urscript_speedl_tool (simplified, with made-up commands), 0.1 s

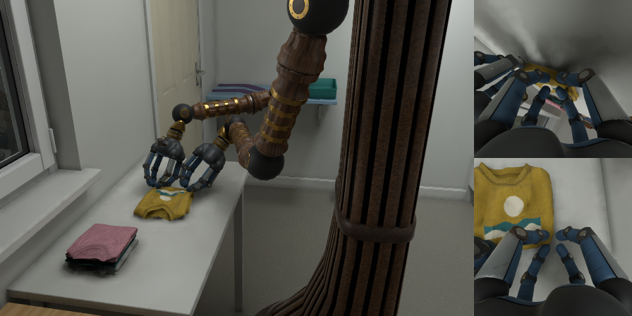R -307 681 1404, -34 82 -45, -54 22 81, 26, tips 0 -24 179, 22 0 178, 0 22 178, -23 0 178. L -184 677 1379, -62 71 -33, 66 70 28, 25, tips 0 23 179, 21 0 178, 0 -22 178, -22 0 178. Base. Camera 1521, 0 38 92, 100 1 0

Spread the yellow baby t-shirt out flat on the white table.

right: speedl(in_tool([0.005, 0.013, -0.015, 0.00, 0.00, 0.00]), a=5)
right: rq_move(210)
right: set_thumb([0.000, -0.011, -0.002])
right: set_index([0.015, -0.003, -0.002])
right: set_middle([0.000, 0.014, -0.003])
right: set_ring([-0.010, -0.001, -0.003])
left: speedl(in_tool([0.019, -0.012, -0.016, 0.00, 0.00, 0.00]), a=5)
left: rq_move(212)
left: set_thumb([0.000, 0.000, 0.000])
left: set_index([0.014, -0.001, -0.002])
left: set_middle([-0.002, -0.010, 0.000])
left: set_ring([0.000, 0.000, 0.000])
set_base([0.000, 0.000, 0.00])
